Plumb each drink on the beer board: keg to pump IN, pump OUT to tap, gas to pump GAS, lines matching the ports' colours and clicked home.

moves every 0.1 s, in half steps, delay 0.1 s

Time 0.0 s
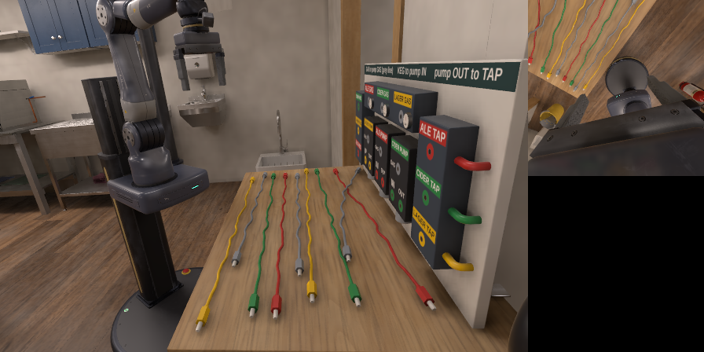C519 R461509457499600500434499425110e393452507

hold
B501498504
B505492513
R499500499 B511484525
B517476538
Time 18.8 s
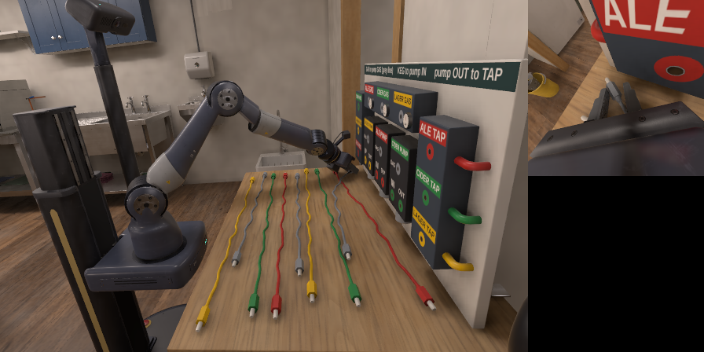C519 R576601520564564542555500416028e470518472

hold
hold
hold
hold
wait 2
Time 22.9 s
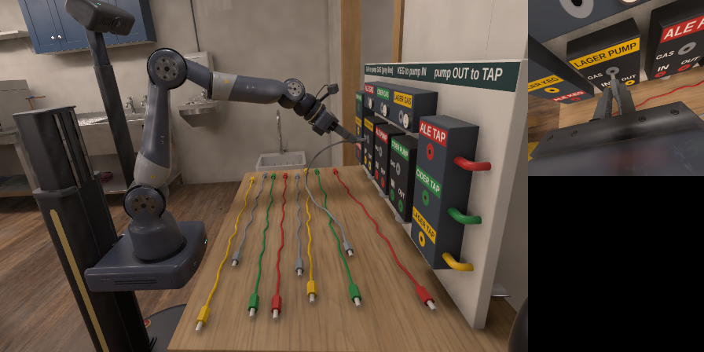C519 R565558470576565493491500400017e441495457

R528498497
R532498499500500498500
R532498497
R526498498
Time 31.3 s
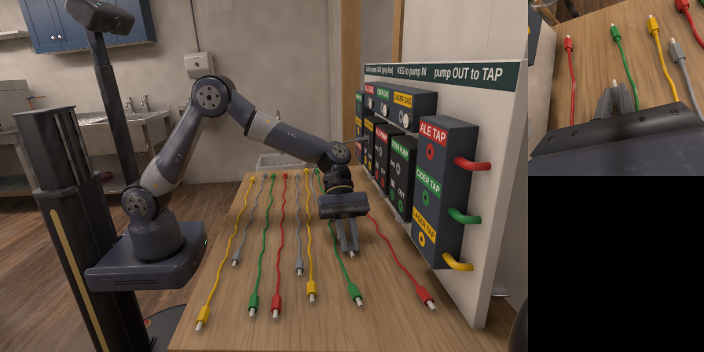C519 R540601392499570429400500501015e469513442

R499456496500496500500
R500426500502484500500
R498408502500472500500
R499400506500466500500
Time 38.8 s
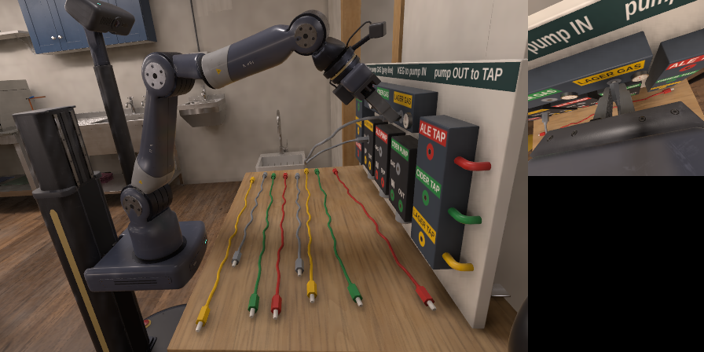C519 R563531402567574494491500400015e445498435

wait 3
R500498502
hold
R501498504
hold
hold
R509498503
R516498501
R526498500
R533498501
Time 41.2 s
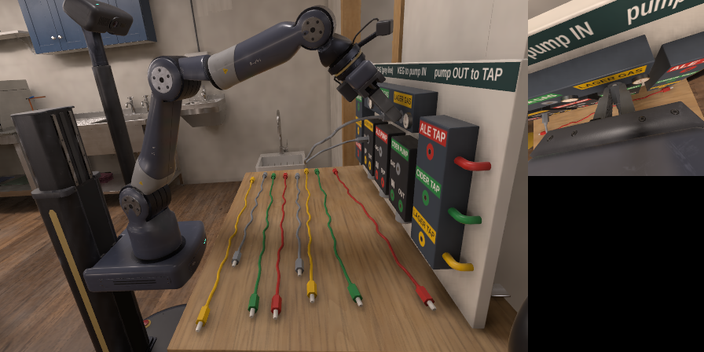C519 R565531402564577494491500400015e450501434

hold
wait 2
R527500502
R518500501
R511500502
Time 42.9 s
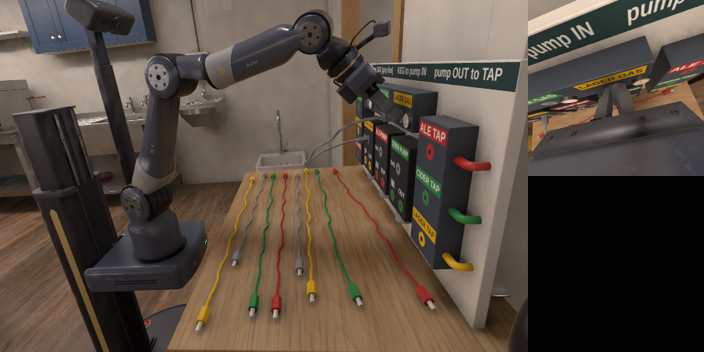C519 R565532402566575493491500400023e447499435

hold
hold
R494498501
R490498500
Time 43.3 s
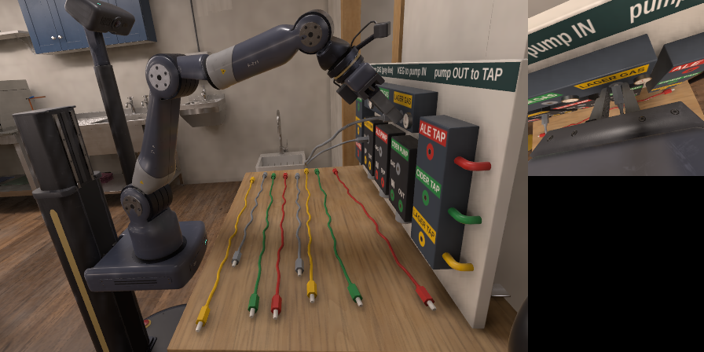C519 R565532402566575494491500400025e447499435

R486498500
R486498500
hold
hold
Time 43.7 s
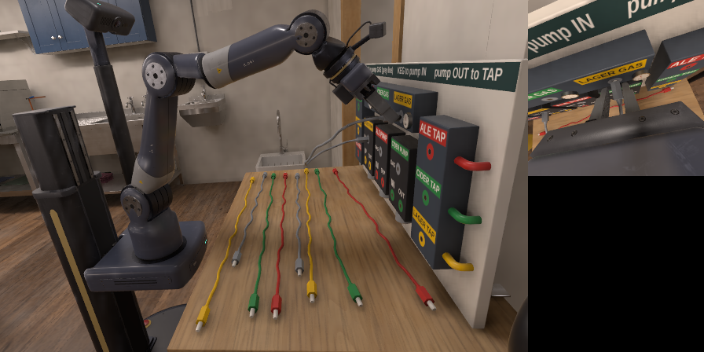C519 R563532402566575494491500400025e445498436

R498498500500500500475
hold
hold
hold
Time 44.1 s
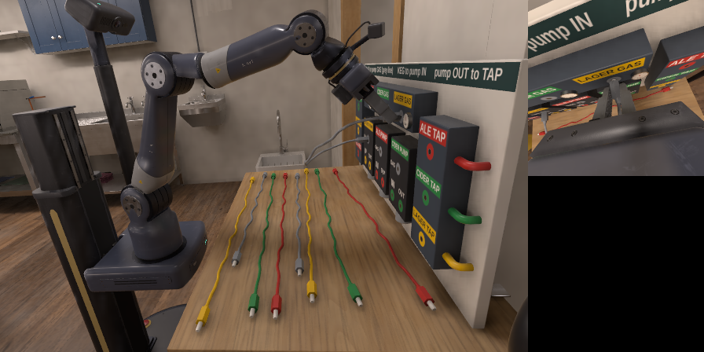C519 R563532402566575493491500400015e445498436

hold
hold
R507498503
R516498501
R524500500
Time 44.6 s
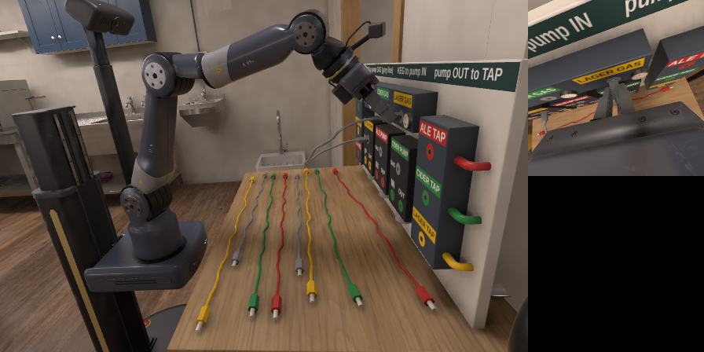C519 R563532402565576493491499400015e446499435

R531500501
R527500502
hold
hold
R518500501
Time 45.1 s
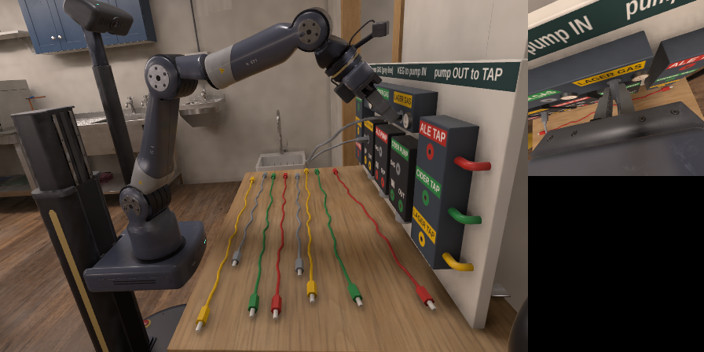C519 R563532402564576493490499400015e448500435

R511500502
R503500504
R495500505
hold
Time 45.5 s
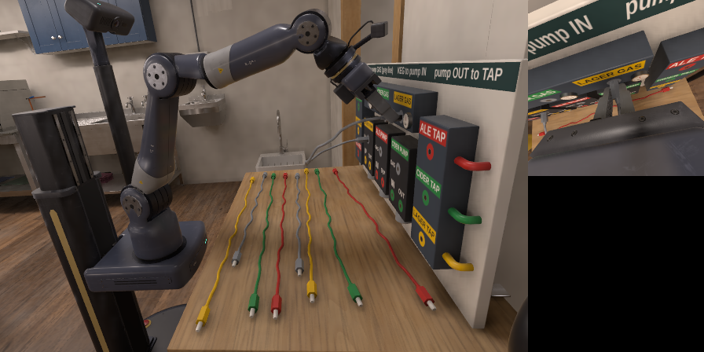C519 R563532402566575493490499400015e446498436

hold
R503498504
R511498502
R519498503
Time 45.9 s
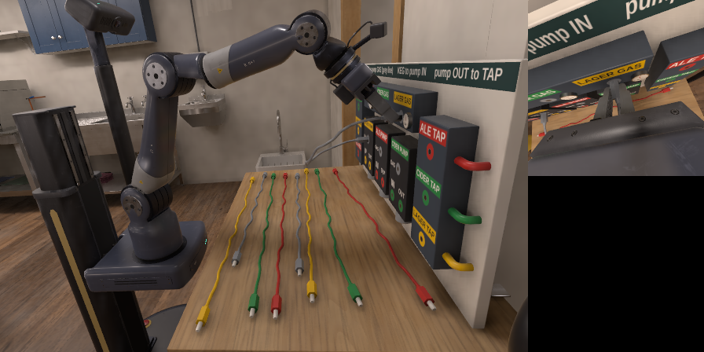C519 R563532402565576493491499400015e447499435

R527498502
hold
hold
R529500501
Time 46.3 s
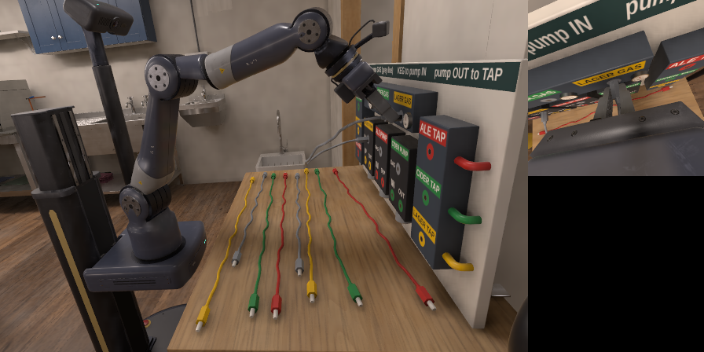C519 R563532402564576493490500400015e448500435

R533500501
hold
hold
R516500501
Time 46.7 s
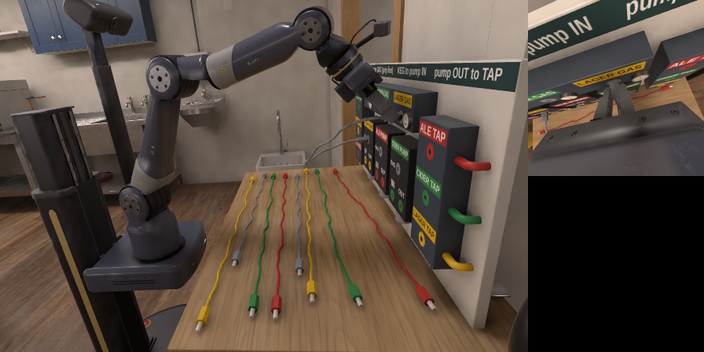C519 R563532402563577494490500400015e449500435

R505500503
R503500504
hold
hold
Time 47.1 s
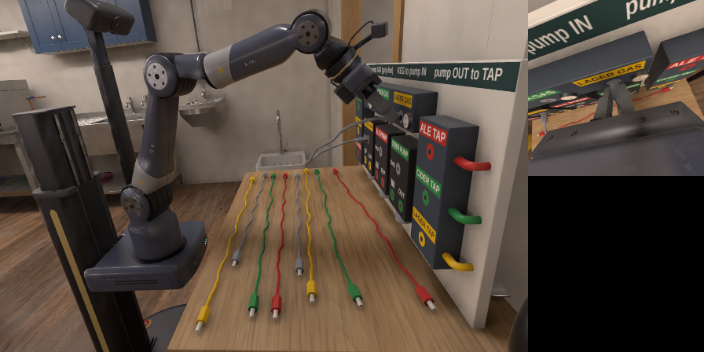C519 R563532402565575493490499400015e447499435

R500500500500500500500 B500500500
hold
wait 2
R498498500
hold
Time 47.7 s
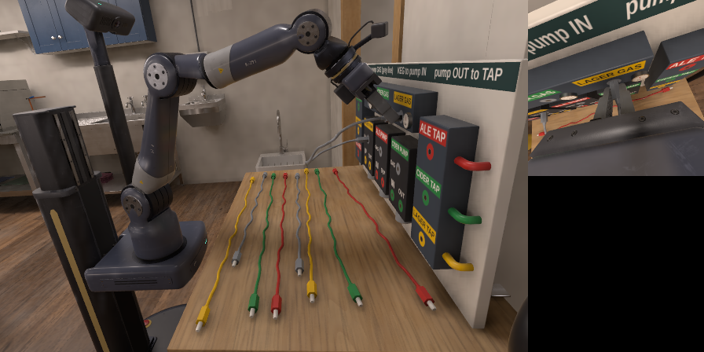C519 R563532402565576493490499400015e446499435

hold
hold
R498498500500500500511
hold
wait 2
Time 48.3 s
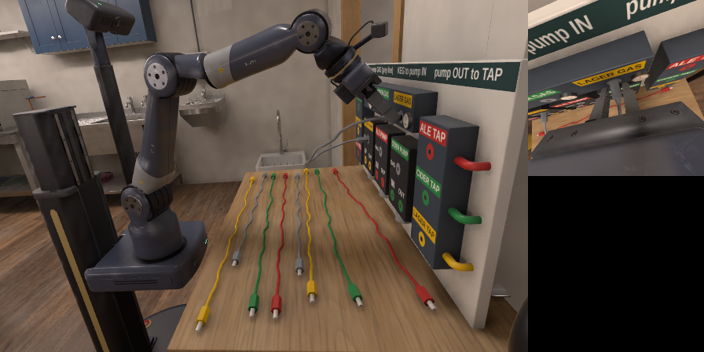C519 R563532402565576493490499400026e446499435

hold
R488494502500500498500
R470484505502500498508
R452464506502508498500
R440444504500520498500
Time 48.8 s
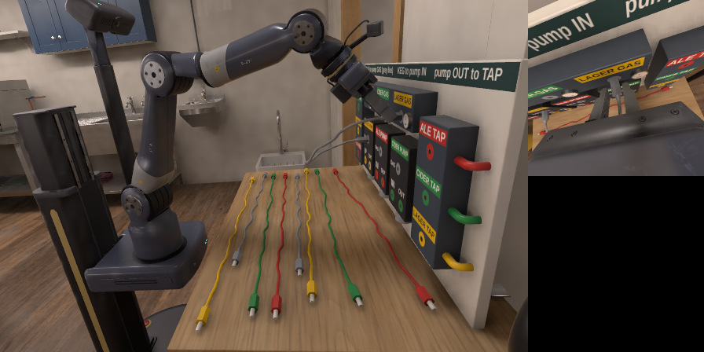C519 R558528402566575492488500401034e441496437

R427454502500530498500
R417486500500534500500
R406514498500538500500
R402530496500538498500
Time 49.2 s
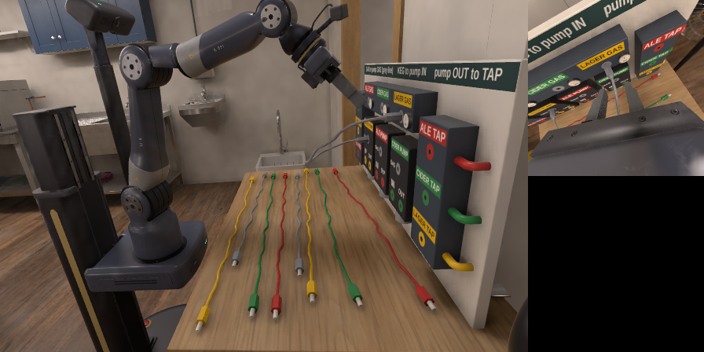C519 R540524403563574476464500407034e424490444

R400538497500536498500
R402542496500536500500
R410546495500538500500
R422550493500538500500
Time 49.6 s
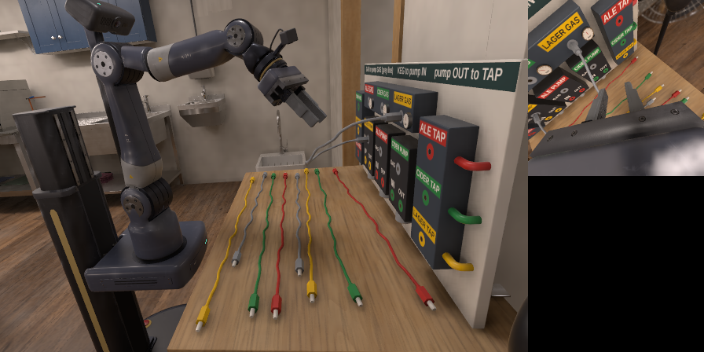C519 R522531402556573461442500418034e406489451

R433560489502538500500
R449566484500538500500
R464576482500538500500
R481584481500538500500
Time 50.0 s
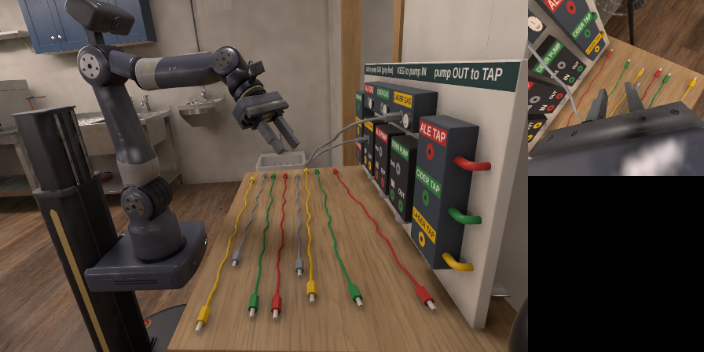C519 R508545399543572446422501438034e402489451

R494590477500538500500
R504598475500538500500
R511600472500538500500
R513604471500538500500
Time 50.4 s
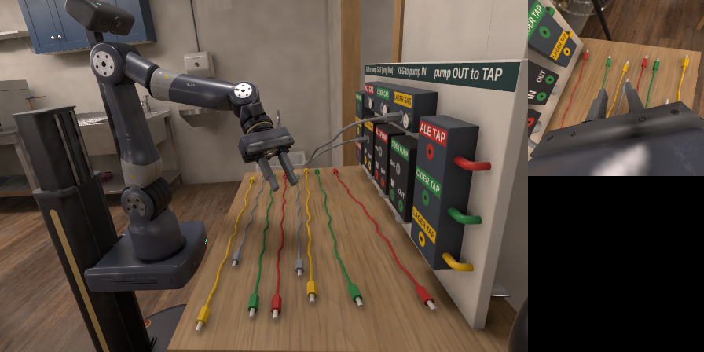C519 R508566394527572436407501462034e419490448

R514598473498536498500
R512596476498536498500
R510580478500532498500
R508556485500522500500
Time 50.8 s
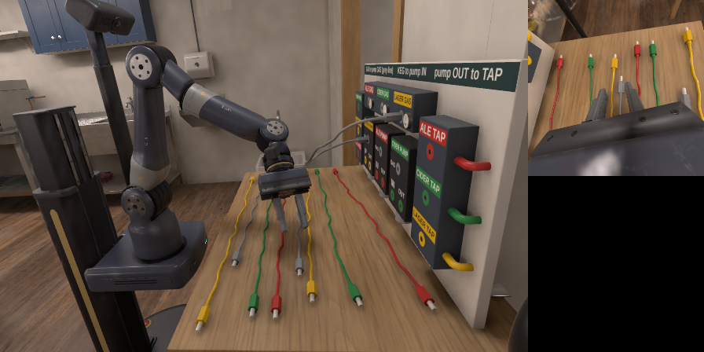C519 R511587389509571430401501489034e441495443

R503534491500512500500
hold
hold
R498498500500502500496
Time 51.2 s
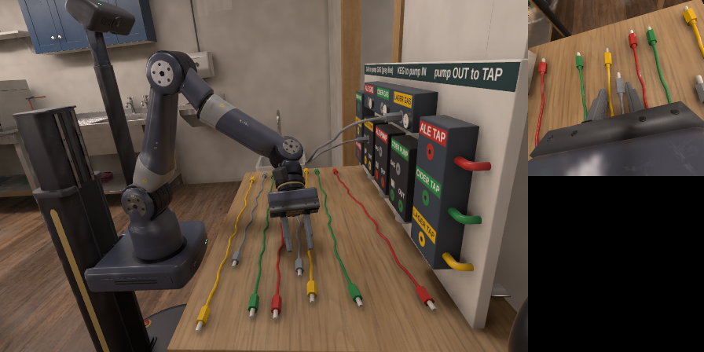C519 R511593387503571430400501497034e445497442

R496500499500508500500
R493504497500514502500
R492512491500518502500
R493520485500518502500
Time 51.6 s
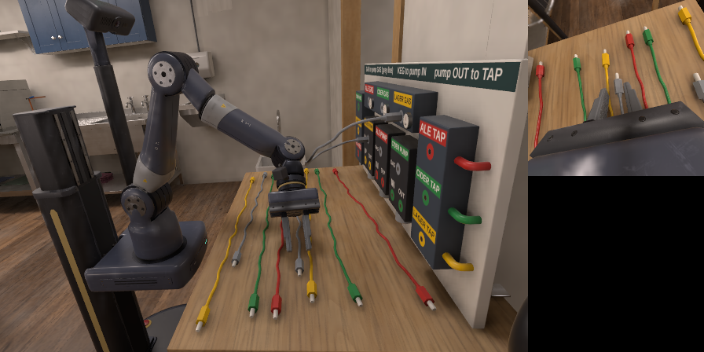C519 R510594386496571430400500506030e449499441

R493528483500512500500
R495528485
R496516490
hold
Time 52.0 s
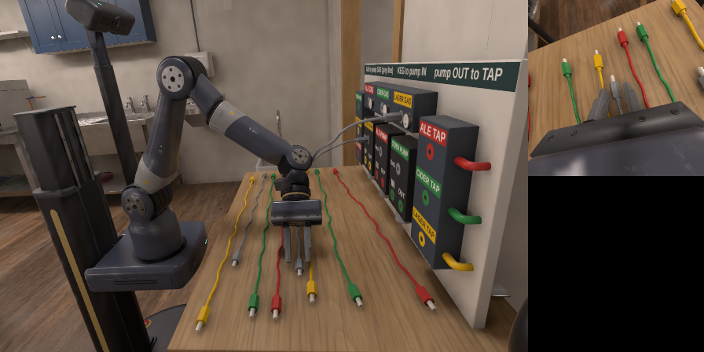C519 R510599383492571430401500511029e452501439

hold
R500502498500500502470
hold
hold
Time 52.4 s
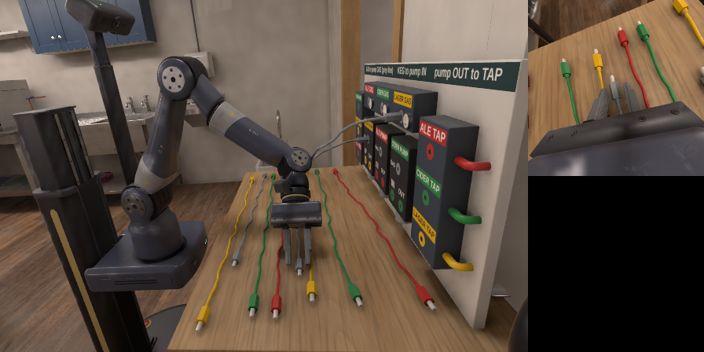C519 R510599383492571430401500511029e453501439

hold
hold
R498502498
hold
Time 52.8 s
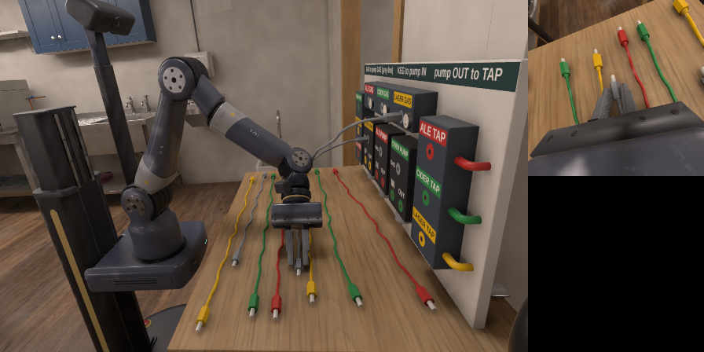C519 R510600383492571430401500511017e453502439

hold
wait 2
R498480500
R498458502500496500500
R502442512500484498500
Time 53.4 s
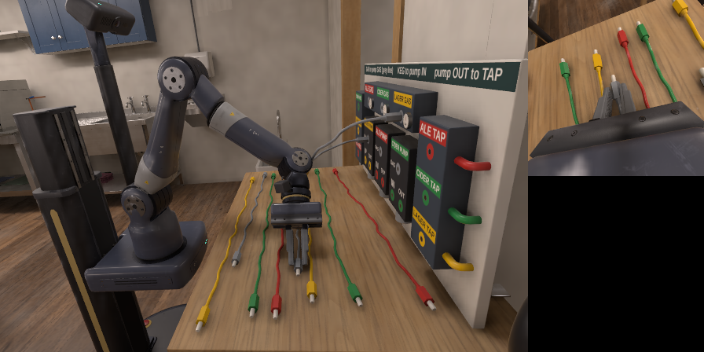C519 R510596383493571430401500510017e450500440

R503436520500474500500
R502434526500468500500
R503438528500466500500
R503438528500464500500
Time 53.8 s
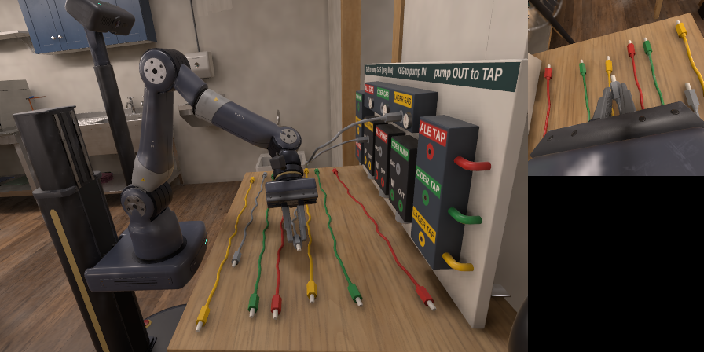C519 R510583388507571430400500490017e436493444

R505442528500464500500
R505442532500464500500
R506444534500464500500
R504448536500464500500
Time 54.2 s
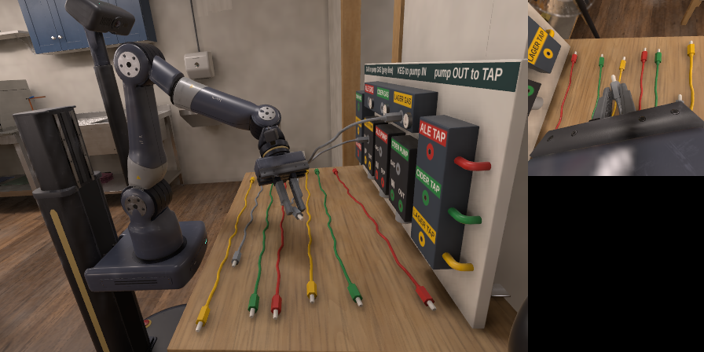C519 R512569396528571435408499460017e421490448

R504452538500464498500
R507454541500466498500
R508454545500464500500
R508458549500464500500
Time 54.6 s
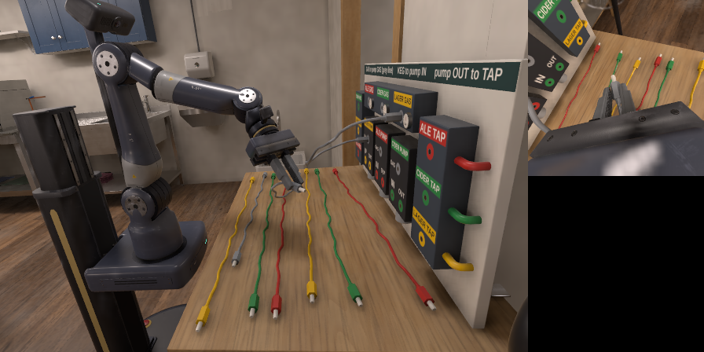C519 R513559405545570445422500437017e408489450

R509462551502464500500
R511464553502464500500
R511464555500464500500
R510466557500464500500
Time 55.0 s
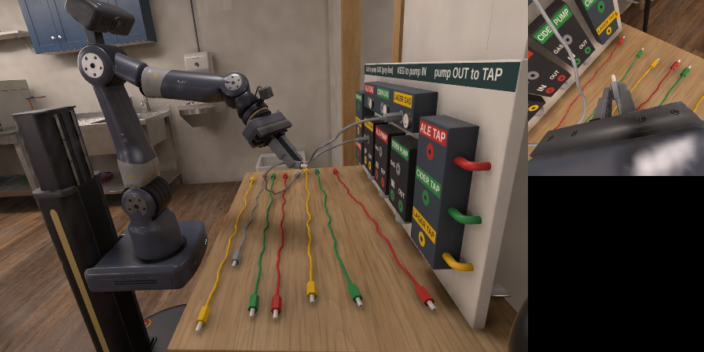C519 R515551415556570457439500420017e400489451

R510466557500464500500
R512466557500464500500
R514468557500464500500
R524476557500464500500
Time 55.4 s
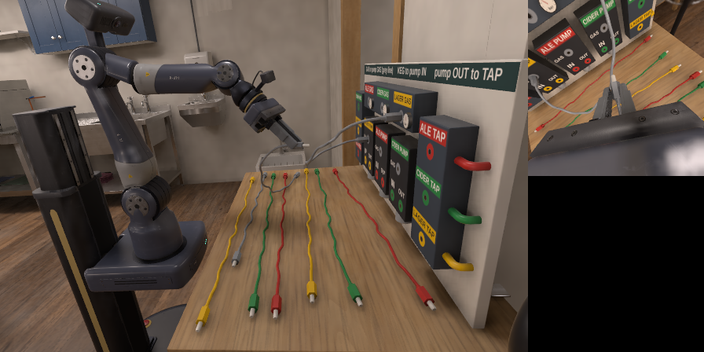C519 R518544428566570473463500407017e395490451

R537486553500464500500
R562506542502470500500
R584526528502476500500
R589542511500486500500
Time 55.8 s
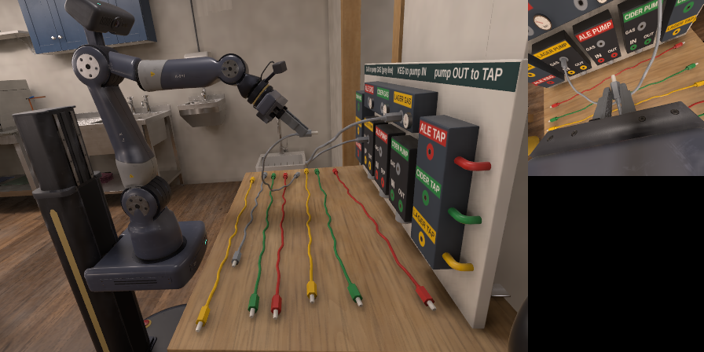C519 R531544439570571492488500401017e406489450

R589550499
R586552494
R578550491
R560538492
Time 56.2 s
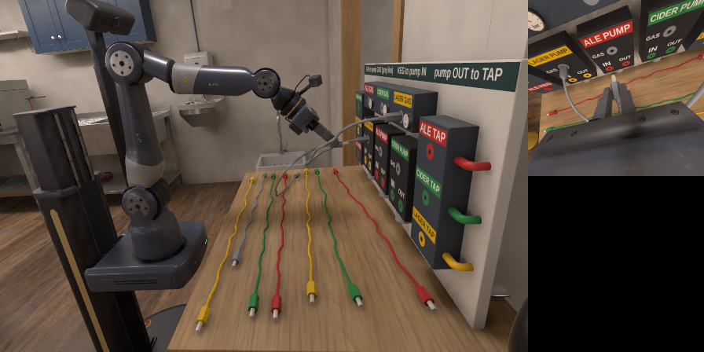C519 R550555439570571493491500400017e427491449

R539526493
R517510495
hold
hold
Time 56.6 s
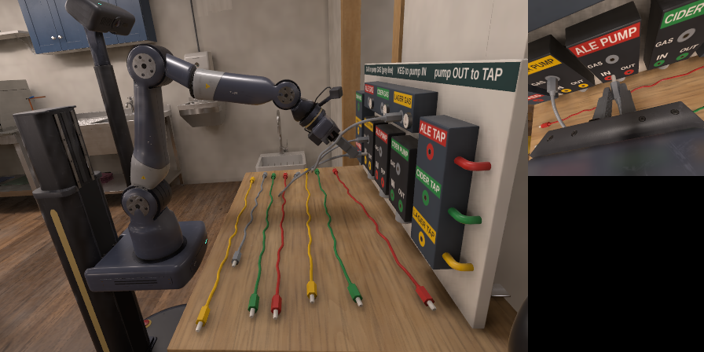C519 R555559438570571493491500400017e433492448

hold
R511492494
R526488487
R533492488
